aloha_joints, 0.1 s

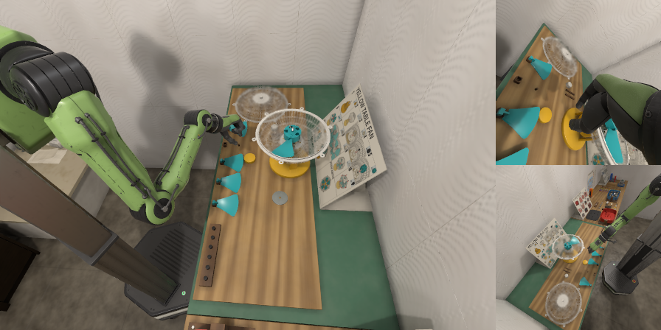R joints -11 22 120 -65 1, 442 -296 186, 13 -35 -93, 99 11 10, 15, tips 15 26 124, 15 68 125, 6 43 74, -10 40 66. Torso joints 929. Base. Camera -92 -714 887, 50 36 -79, 51 -86 -7
[-0.197, 0.384, 2.095, -1.134, 0.015, 0.15, 0.015, 0.026, 0.124, 0.015, 0.068, 0.125, 0.006, 0.043, 0.074, -0.010, 0.040, 0.066, 0.929, 0.000, 0.000, 0.000]

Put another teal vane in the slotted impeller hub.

[-0.314, 0.335, 2.074, -1.004, -0.131, 0.16, 0.015, 0.026, 0.124, 0.016, 0.068, 0.125, 0.006, 0.043, 0.074, -0.010, 0.040, 0.066, 0.929, 0.000, 0.000, 0.000]
